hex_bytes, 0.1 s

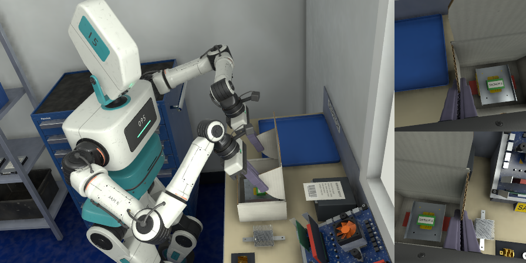R 67 804 822, 49 87 -4, -9 0 -100, 2. L 83 803 1015, 38 92 -3, -7 0 -100, 2. Base. Camera 946, -10 57 82, 99 17 0

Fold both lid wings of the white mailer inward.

7B97FC8117F08C281AFFF7B88048247F18DC7F5FF2800800800
